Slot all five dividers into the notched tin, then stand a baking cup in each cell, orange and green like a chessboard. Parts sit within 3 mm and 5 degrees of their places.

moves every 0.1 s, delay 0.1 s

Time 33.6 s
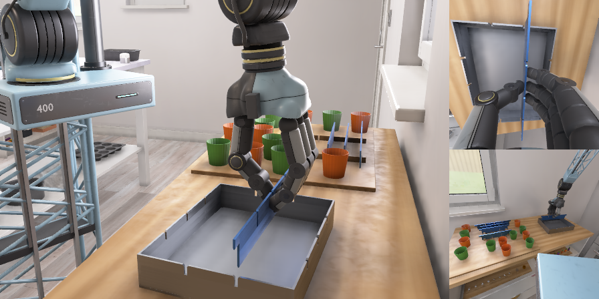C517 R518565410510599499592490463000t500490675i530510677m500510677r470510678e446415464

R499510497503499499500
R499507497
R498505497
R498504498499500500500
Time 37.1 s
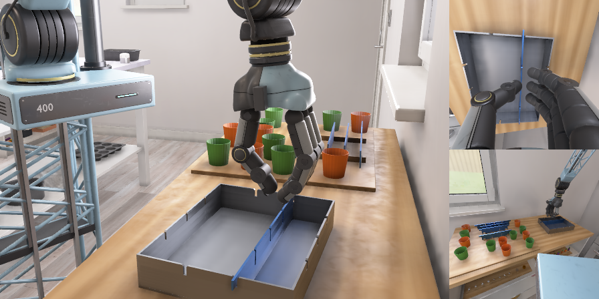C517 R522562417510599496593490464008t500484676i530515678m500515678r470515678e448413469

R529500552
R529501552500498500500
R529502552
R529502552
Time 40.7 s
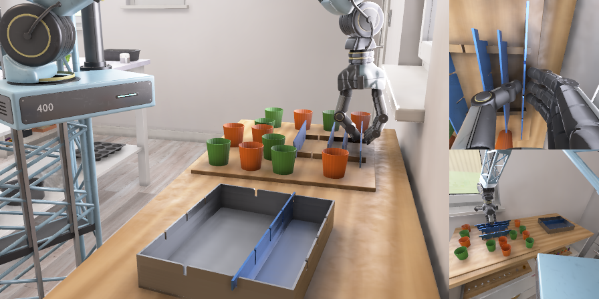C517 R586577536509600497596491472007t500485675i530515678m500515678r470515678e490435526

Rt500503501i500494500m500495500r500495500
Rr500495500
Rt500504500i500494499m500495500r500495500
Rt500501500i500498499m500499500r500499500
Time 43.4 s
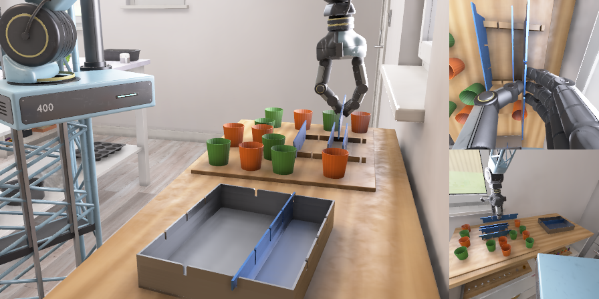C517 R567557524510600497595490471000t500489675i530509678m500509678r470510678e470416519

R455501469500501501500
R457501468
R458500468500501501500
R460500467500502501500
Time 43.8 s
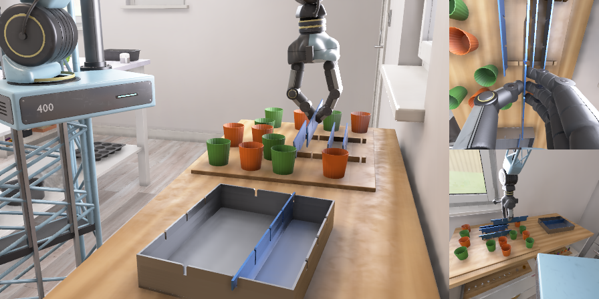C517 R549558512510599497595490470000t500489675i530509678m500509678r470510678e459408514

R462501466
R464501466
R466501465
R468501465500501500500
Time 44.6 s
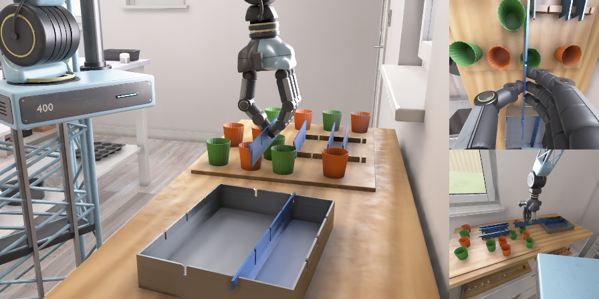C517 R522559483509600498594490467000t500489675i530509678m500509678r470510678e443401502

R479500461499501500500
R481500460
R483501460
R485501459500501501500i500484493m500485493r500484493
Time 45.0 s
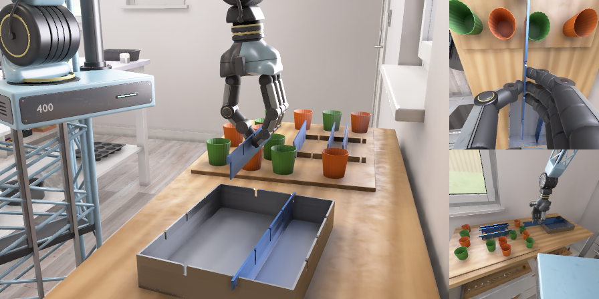C517 R513559467509600497594490466000t500489675i530509678m500509678r470510678e439400496

R487501459e500503486
R489501459499501500500
R490501459499501500500
R491501457
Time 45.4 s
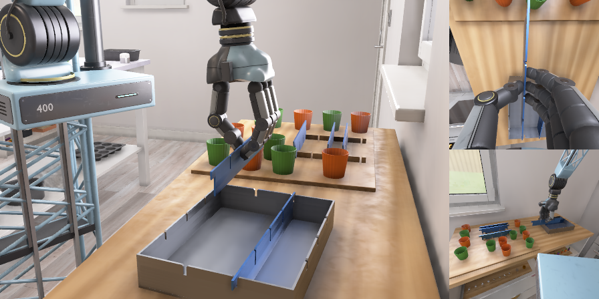C517 R509559453509600497593491465000t500489675i530509678m500509677r470510678e438401490

R492501456500502500500
R494501457
R494501458
R495500464
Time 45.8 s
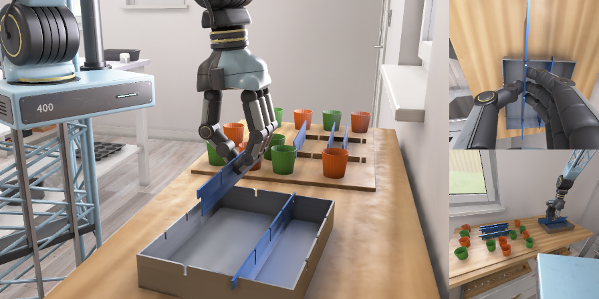C517 R505560433509600497593491463000t500489675i530509678m500509677r470510678e439404481

R496500471
R498500485
R499500494499501500500
R500499500
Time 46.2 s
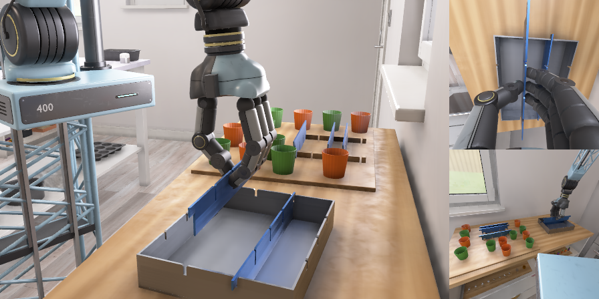C517 R504560421509600497593491463000t500489675i530509678m500509677r470510678e439406475

hold
hold
R497502494
R495505489501500499500
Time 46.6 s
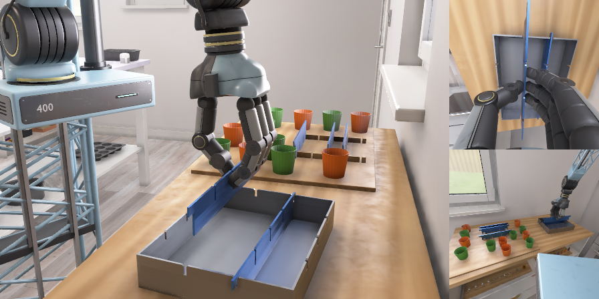C517 R504560421509600496592491463000t500489675i530509678m500509677r470510678e439406476

R495508488
R496510492501501499500
R498512495502501498500
R498513495503500498500
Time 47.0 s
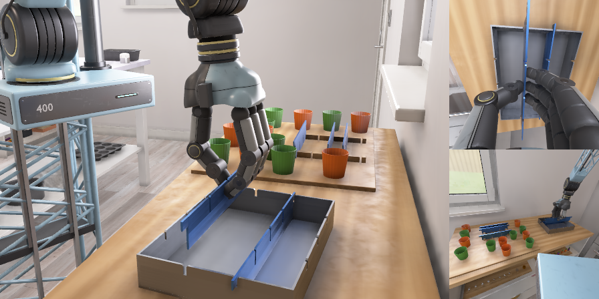C517 R502563417510600498592490462000t500489675i530509678m500509677r470510678e439408471

R498513494504500498500
R499511497
R499507498501500499500
R498504497
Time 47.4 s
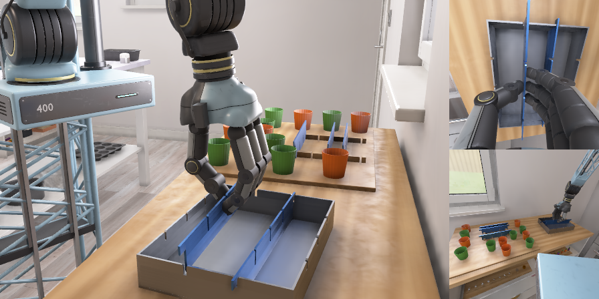C517 R502569415512599502592490461000t500489675i530509678m500509677r470510678e439411465

R498504497499500500500
R500505500497500501500
R501507502496500502500
R501507502496500502500
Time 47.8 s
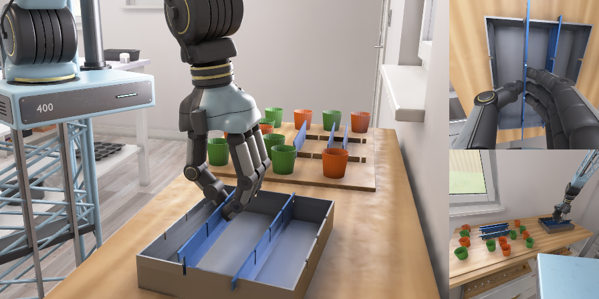C517 R502571415512599501592489462000t500489675i530509678m500509677r470510678e440412464

R501508502497500502500
R501509502
R500510501499500500500
R499511500
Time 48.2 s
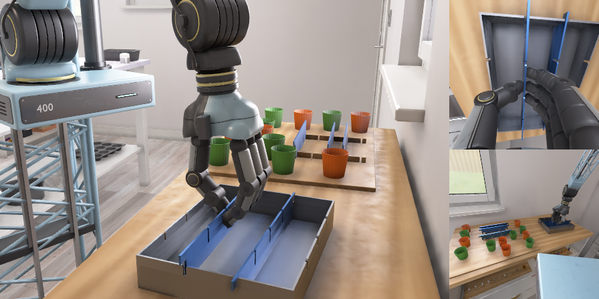C517 R502574415510599497592490462000t500489675i530509678m500509677r470510678e444413466

R499510500
R500508501
hold
hold
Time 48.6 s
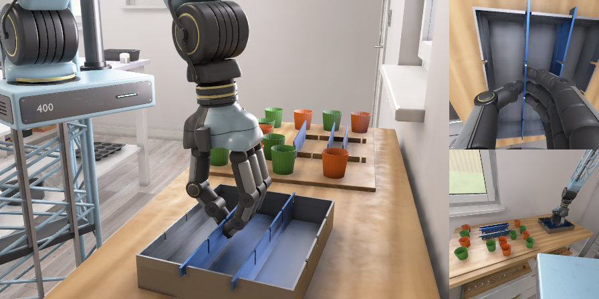C517 R502578415510599496592490462000t500489675i530509678m500509677r470510678e446415464

hold
Rt500513494i500492497m500492497r500492497
Rt500499500i500499500m500499500r500499500
R500500500i500501500m500501500r500501500
hold
Rt500500499i500501499m500501499r500501499
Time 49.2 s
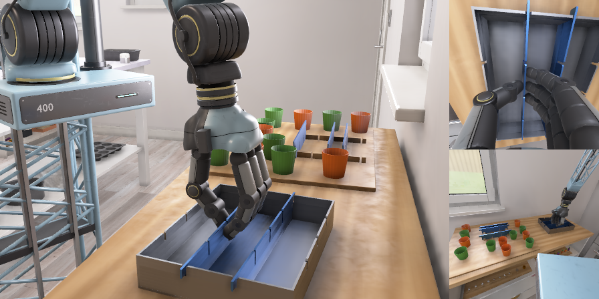C517 R502579416510599496592489462000t500487675i530510679m500511678r470511678e446415464

Rt500500499
Rt500497500i500503500m500503500r500503500
Rt500497500i500503500
Rt500498500i500502500m500502500r500502500
Rt500499500i500502500m500501500
R500493500t500499500m500501500
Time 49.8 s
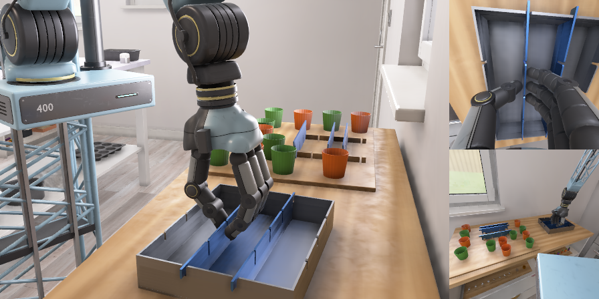C517 R502578416510599496592489462006t500484675i530513678m500514678r470514678e446415464

R499482500
R501469505t500499501r500501500
R504460513
R510463527500499500500
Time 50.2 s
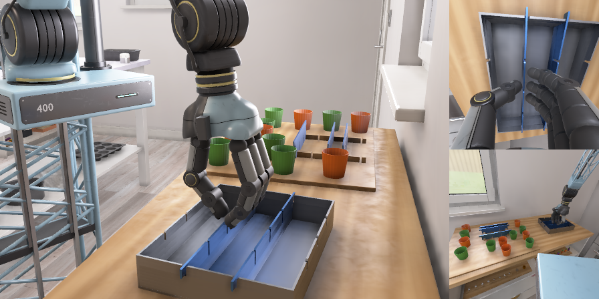C517 R502572416510599496592489462007t500484675i530515678m500515678r470514678e443412468

R516476541
R519490551500499501500
R521498554500498501500
R520501555
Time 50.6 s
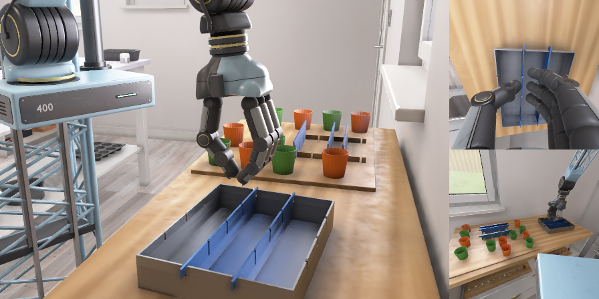C517 R506562428510599496592489463008t500483676i530515678m500515678r470515678e440405480

R520502554501499500500
R520501554501499500500
R520501555501498500500
R520502555
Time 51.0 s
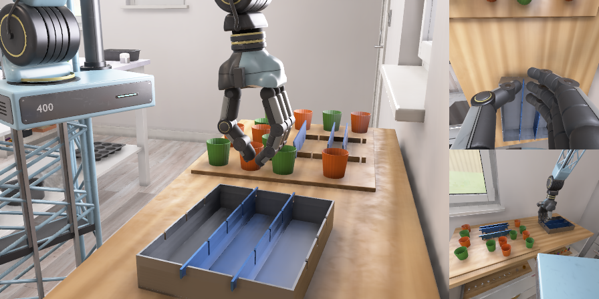C517 R515562453510599496593490465008t500483676i530515678m500515678r470515678e444403490

R520502554500499500500
R520502554500499500500
R520501555501498500500
R520501555501498500500
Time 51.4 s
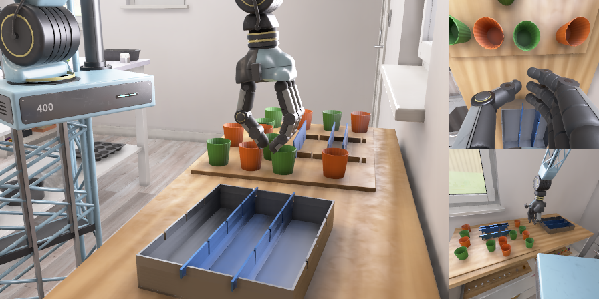C517 R523562475509599496594490467008t500483676i530515678m500515678r470515678e447403500

R520502554
R520502554500499500500
R521501554500498500500
R520501554
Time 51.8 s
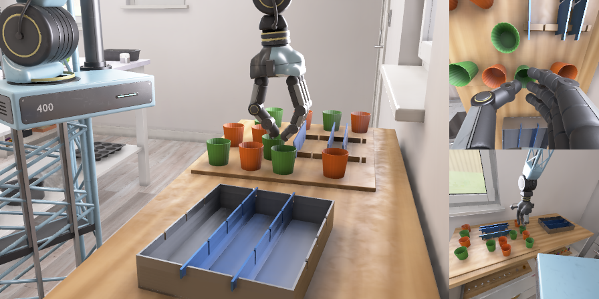C517 R531563498509600496594490468008t500483676i530515678m500515678r470515678e452404510

R520501555501499500500
R520502555501499500500
R520502554501498500500
R519501554
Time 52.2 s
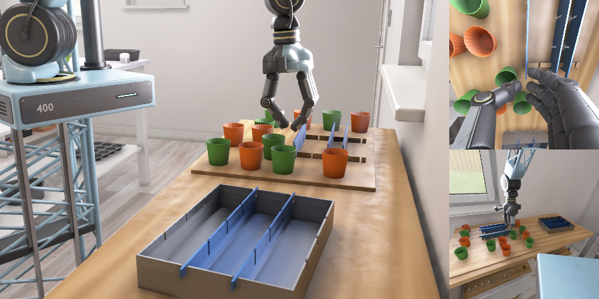C517 R539564520509600497595491470008t500483676i530515678m500515678r470515678e457407520

R520501553500498499500
R518501547e510509526
R513502537e509508521
R508500523501500500500e505505512
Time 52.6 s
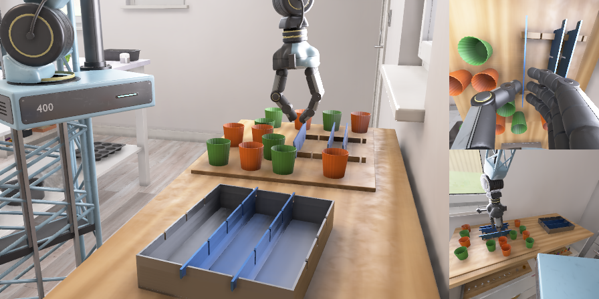C517 R546565541509600497596490472008t500483676i530515678m500515678r470515678e462410530

R504499510
hold
hold
R499500499
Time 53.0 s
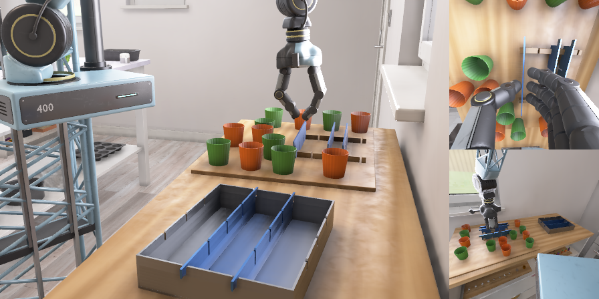C517 R548565548509600497596491472008t500483676i530515678m500515678r470515678e463412534

hold
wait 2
R500500499
hold
hold
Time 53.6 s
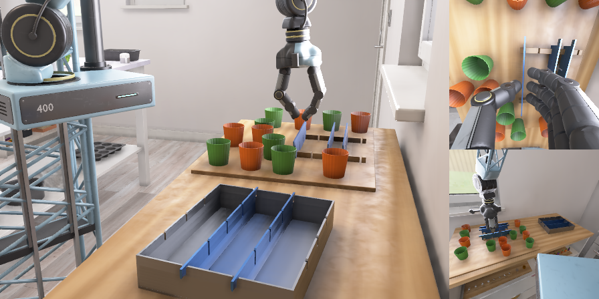C517 R548565547509600498596491472008t500483676i530515678m500515678r470515678e463412533

hold
R500510500
R500520499
R500525499
R500521500
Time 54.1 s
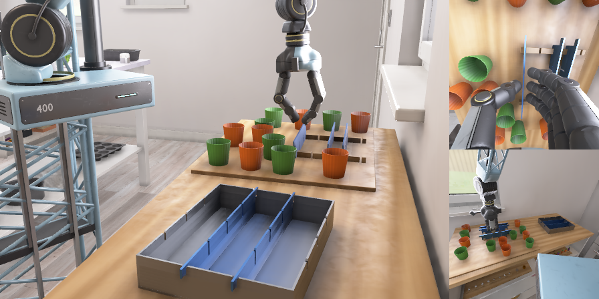C517 R548569547509600498596491472008t500483676i530515678m500515678r470515678e466413534

R499518500
R500515500
R500510500
R500503500
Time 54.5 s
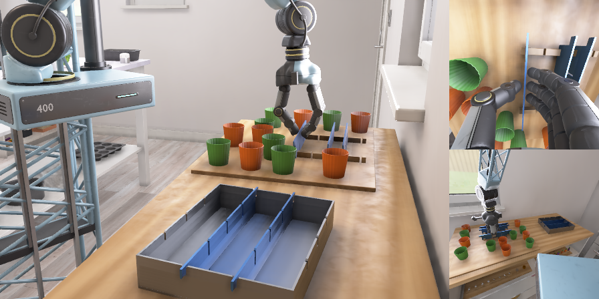C517 R548577547509600498596491472008t500483676i530515678m500515678r470515678e471417535

hold
Rt500502500i500498500m500499500r500499500
Rt500505500i500495500m500496500r500496500
Rt500505500
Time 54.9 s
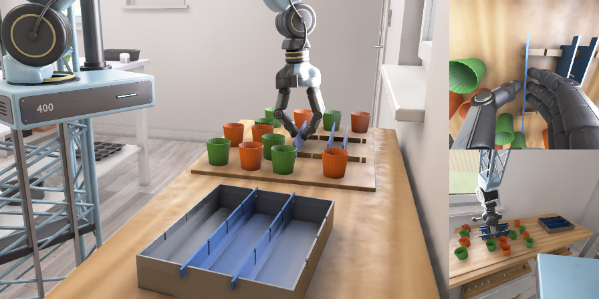C517 R548577547509600498596491472008t500483676i530515678m500515678r470515678e471418535

Rt500505500i500495500m500496500r500496500
Rt500505500i500500499m500501500r500495500
Rt500505498i500496499m500497499r500498499
Rt500516492i500490496m500491496r500492496
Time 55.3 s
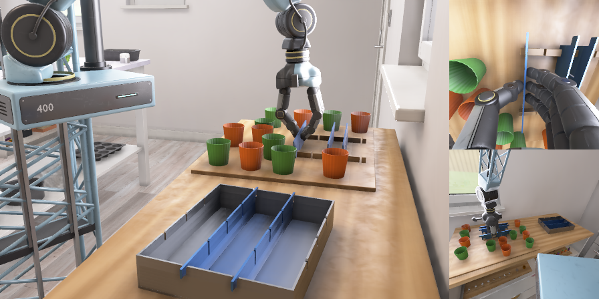C517 R548577547509600498596491472001t500488676i530511679m500512678r470512678e471418535

Rt500525485i500484493m500485493r500486493
Rt500527484i500483492m500484493r500485493
Ri500483492r500484493
R499495500
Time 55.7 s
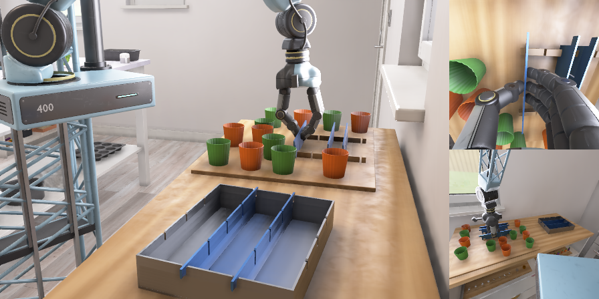C517 R548577547509600498596491472000t500491675i530510678m500511677r470511677e471418535

R499486500
R499474500
R499462500
R497459491500498500500
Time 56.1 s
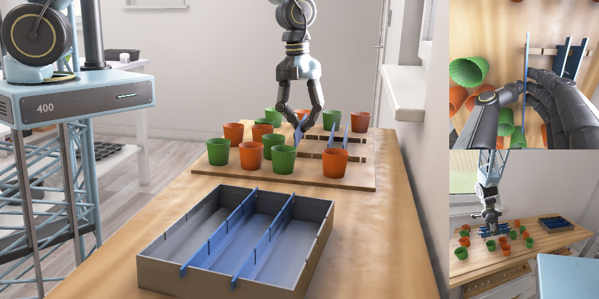C517 R548572547509600498596491472000t500491675i530510678m500511677r470511677e468415534

R492463476500495500500
R487475460500490500500
R484487451500485501500
R482497448500482501500
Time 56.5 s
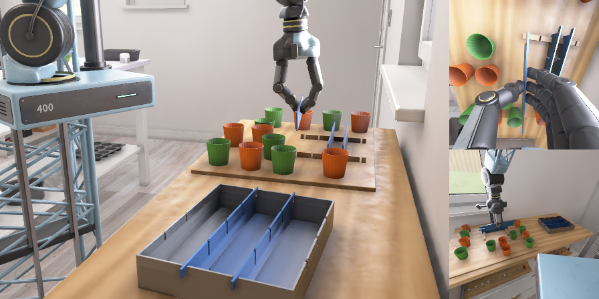C517 R545558536510599499598490482000t500491675i530510678m500511677r470511677e458407527

R482501446500481501500
R482501446500481500500
R482501446500481500500
R482501447499481500500
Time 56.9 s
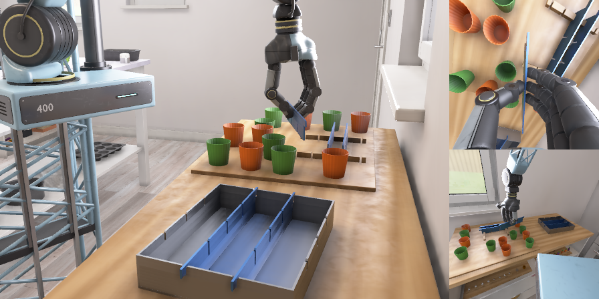C517 R538558515510600501599490509000t500491675i530510678m500511677r470511677e453404513

R482502447499481501500
R482502447500480501500
R482502447500480501500
R482501447500481500500
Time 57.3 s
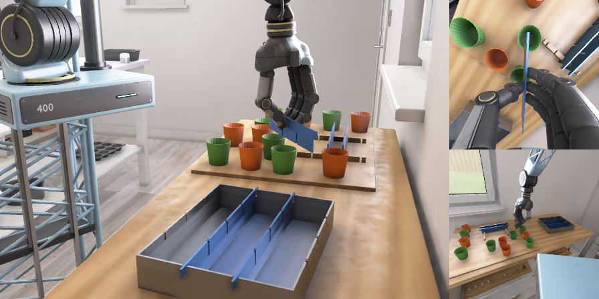C517 R531559493508600504593491535000t500491675i530510678m500511677r470511677e448403500

R482501448500481500500
R482502447500481500500
R483502446500481500500
R482501447499480500500
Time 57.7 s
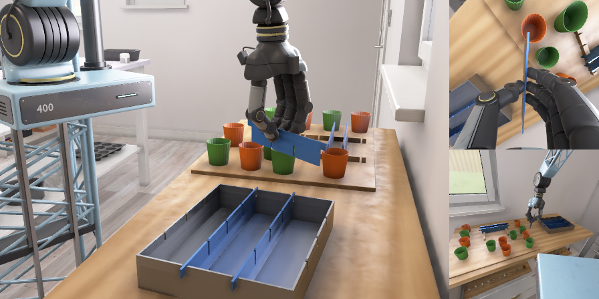C517 R524559472507600506580490559000t500491675i530510678m500511677r470511677e443404487

R482501447499480500500
R482501447500481500500
R482501447500481500500
R483501447500481500500
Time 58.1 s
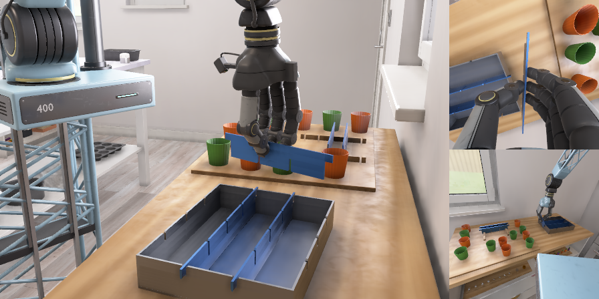C517 R517560450506600508561490579000t500491675i530510678m500511677r470511677e438407474

R483502449499481500500
R485502454499484500500
R487501464500489500500
R492500477500495500500
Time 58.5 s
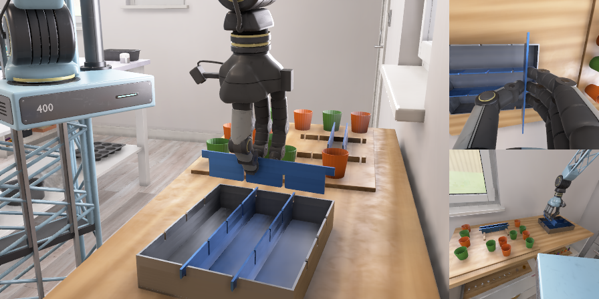C517 R511560430504600509540490591000t500491675i530510678m500511677r470511677e434411462

R497500490499498500500
hold
R500499501
hold
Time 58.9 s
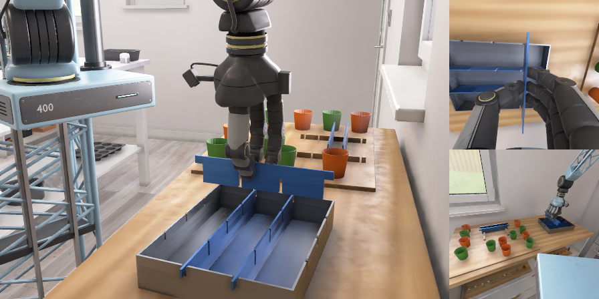C517 R510561426504600508537491592000t500491675i530510678m500511677r470511677e432412459

R500501500
R501509499500500502500
R502516498500500504500
R503519498501500505500
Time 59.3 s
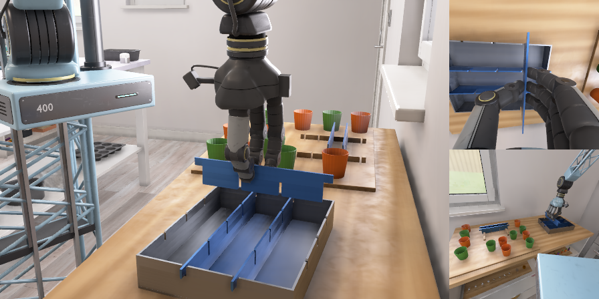C517 R510563426502600508537492592000t500491675i530510678m500511677r470511677e433412458

R502516498501500504500
R501512499501500504500
R501509499501500503500
R503506499
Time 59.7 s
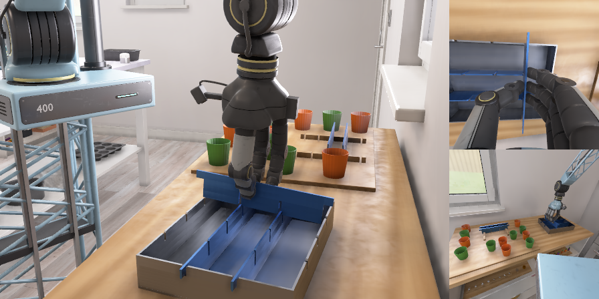C517 R510569425496599510538492592000t500491675i530510678m500511677r470511677e439417454

R502504499500500499500
R500503500498500496500
R498504501498500495500
R497505502498500495500
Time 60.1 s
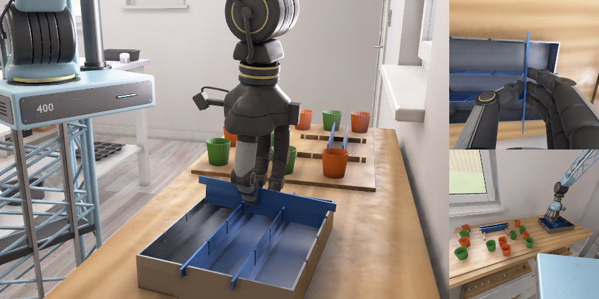C517 R511571425498600509538492592000t500491675i530510678m500511677r470511677e440419453

R498506501499500496500
R499507500
R499509500
R499512501
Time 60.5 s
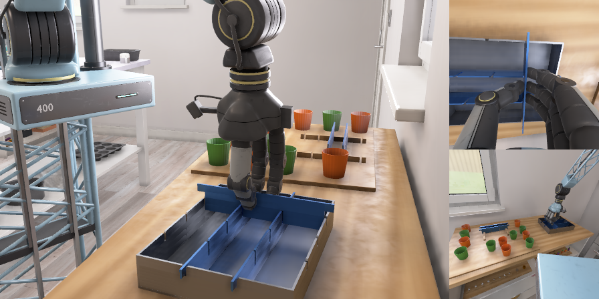C517 R510573425502600508537492592000t500491675i530510678m500511677r470511677e438418453

R500512501
R500510500
R500508500
hold
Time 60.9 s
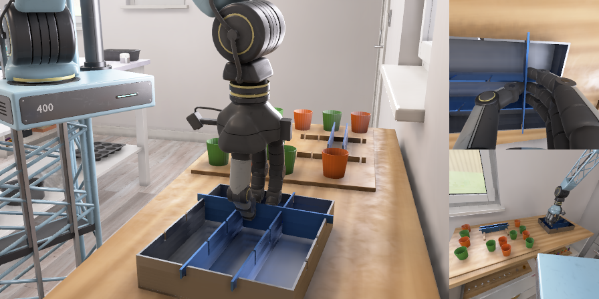C517 R510578425502600508537492592000t500491675i530510678m500510677r470511677e440420451

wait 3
R500500500t500519490i500487495m500488496r500488495
Rt500507497i500495498m500496498r500496498
Rt500499500i500501500m500501500r500501500
hold
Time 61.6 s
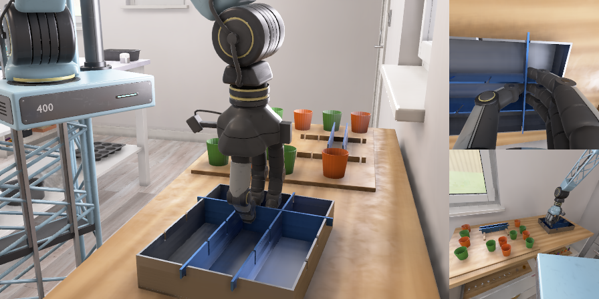C517 R510579425503600508537492592000t500490675i530510678m500511678r470511677e441421451

Ri500501500m500501500r500501500
Rt500500499
Rt500497500i500503500m500503500r500503500
Ri500503499m500503499
Rt500497500
Rt500497500i500501500m500501500r500501500
R500498500m500500501r500499500
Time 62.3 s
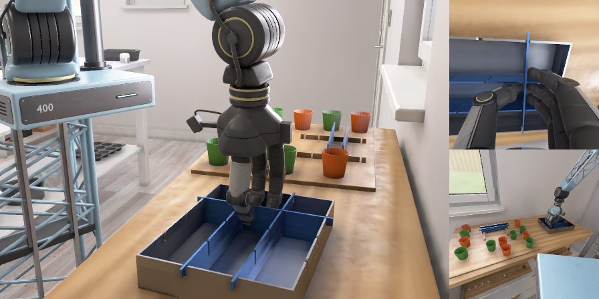C517 R510579425502600508537492592006t500485675i530515677m500515677r470515678e441421451

R500488500r500499500
R500475501e493486514
R504463508500503500500t500499500e491479524
R510458519500507500500e492477530
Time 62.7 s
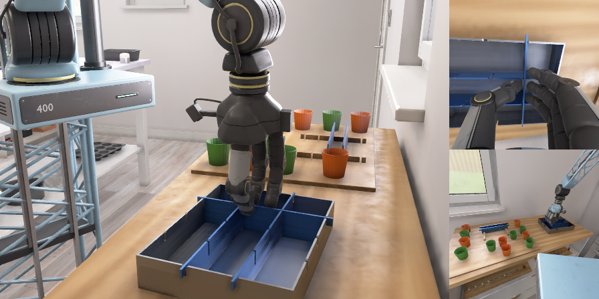C517 R510572425503600508538492592008t500484675i530515678m500515678r470515678e439418453

R517469533500513500500r500501500e499481532
R523483545500518500500e509487531
R527495551500520500500
R527500553500520500500
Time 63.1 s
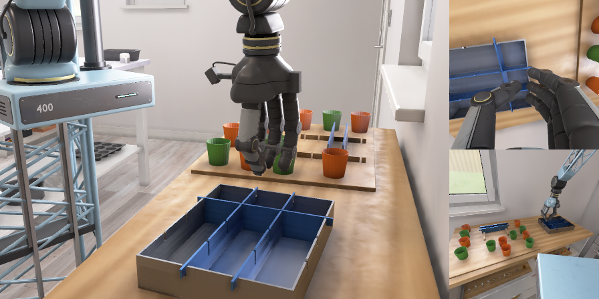C517 R518562440504600507555492583008t500483675i530515678m500515678r470515678e439411465

R526501553500519500500
R527501552501519500500
R527502553501520500500
R527502552500520500500
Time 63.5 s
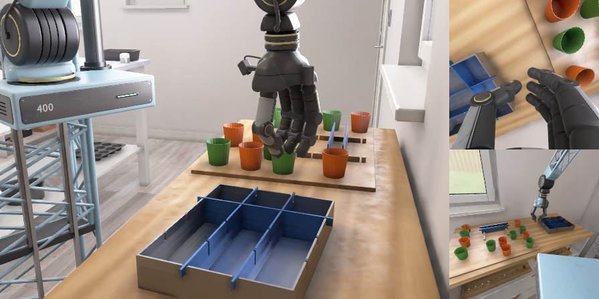C517 R528562461506600506576492565008t500483675i530515678m500515678r470515678e446409477

R526502553500519499500
R527501553500519499500
R526501552501520499500
R527501552500520500500
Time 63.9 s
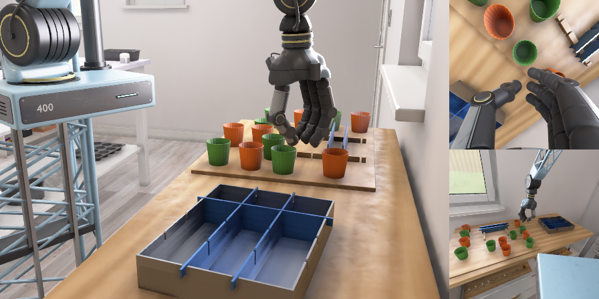C517 R539563483507600504591492541008t500483675i530515678m500515678r470515678e454409490

R527502552500520500500
R527501553500520499500
R526501553500520499500
R526501552500519499500
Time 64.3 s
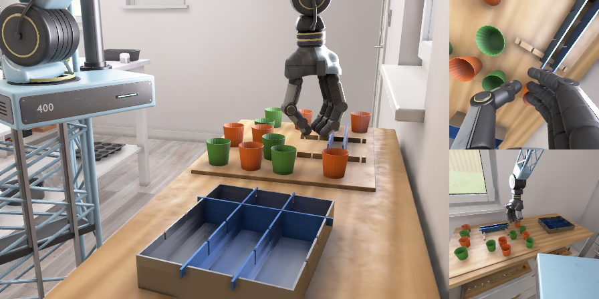C517 R549564504508600501599491514008t500483675i530515678m500515678r470515678e462411504

R527502552500519500500
R527501552500520499500e517511542
R527501552500520499500
R525501550500518499500
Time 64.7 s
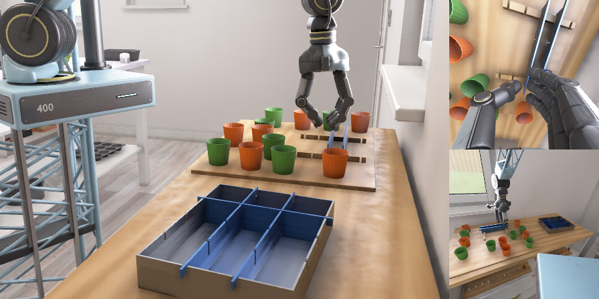C517 R560564526509600499599491486008t500483675i530515678m500515678r470515678e469415520

R521501540500512499500
R515501529
R508500516
R503500506500500500500
